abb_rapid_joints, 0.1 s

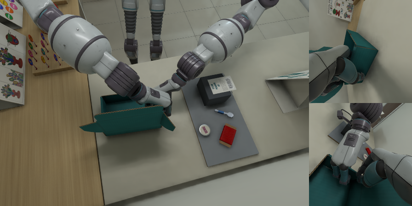R joints 86 21 -93 74 98 -41 -55, 772 106 917, 27 3 -96, -8 100 1, 0, tips 20 50 152, 30 64 154, 6 63 154. L joints 56 44 -65 96 57 -32 -52, 739 119 853, 62 5 -78, -8 100 0, 6, tips 22 -49 153, 30 -77 154, 5 -74 154. Torso joints 547. Base. Camera 1036 75 1633, -40 2 -92, -4 100 4
T_ROB_R: MoveAbsJ [86.3,20.6,-92.7,73.8,97.9,-41.4,-55.5], vmax, fine, tool0;
T_ROB_R: g_MoveTo 0.0;
T_ROB_R: Set_thumb [20.1,50.4,152.4];
T_ROB_R: Set_index [29.8,64.0,154.2];
T_ROB_R: Set_middle [5.7,63.1,154.2];
T_ROB_L: MoveAbsJ [55.9,44.3,-65.4,96.2,57.0,-32.2,-51.6], vmax, fine, tool0;
T_ROB_L: g_MoveTo 6.0;
T_ROB_L: Set_thumb [21.9,-49.3,152.8];
T_ROB_L: Set_index [30.1,-77.2,153.9];
T_ROB_L: Set_middle [5.3,-74.1,154.4];
Set_torso [546.7];
Set_base [0.0,0.0,0.0];

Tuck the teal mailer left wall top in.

T_ROB_R: MoveAbsJ [85.5,20.3,-92.7,73.1,97.8,-41.2,-56.1], vmax, fine, tool0;
T_ROB_R: Set_thumb [21.4,53.2,152.1];
T_ROB_R: Set_index [29.8,64.0,154.3];
T_ROB_R: Set_middle [5.8,62.8,154.0];
T_ROB_L: MoveAbsJ [56.0,44.3,-65.4,96.1,57.1,-32.2,-51.7], vmax, fine, tool0;
T_ROB_L: g_MoveTo 0.0;
T_ROB_L: Set_thumb [21.9,-52.8,151.7];
T_ROB_L: Set_index [30.3,-76.9,153.6];
T_ROB_L: Set_middle [5.5,-71.2,153.3];
Set_base [0.0,0.1,0.0];
